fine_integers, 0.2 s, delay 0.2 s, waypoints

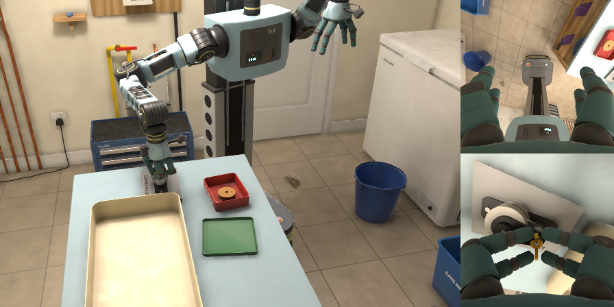R 338 -557 64, 0 0 -100, 100 -1 0, 8, tips 19 -11 109, 19 13 109, -19 13 109, -19 -12 109. L 475 2 421, 0 0 -100, 0 -100 0, 112, tips 19 66 131, 19 -66 131, -19 -66 131, -19 66 131. Base. Camera 1440 -1035 859, -71 48 -52, 56 83 0
33793,-55679,6428,-22312,-22097,14,799,1859,-1138,10878,1857,1282,10871,-1857,1268,10911,-1857,-1235,10896,47454,196,42092,-31392,-9,30,11170,1855,6611,13104,1857,-6607,13105,-1857,-6607,13104,-1857,6614,13101,0,0,0

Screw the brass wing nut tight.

33744,-55662,6511,-23657,-20625,16,0,1858,-1044,10904,1857,503,10874,-1857,630,10911,-1857,-734,10896,47404,161,42115,-31400,-13,12,11170,1855,6610,13104,1857,-6607,13105,-1857,-6607,13105,-1857,6614,13101,-2,11,0
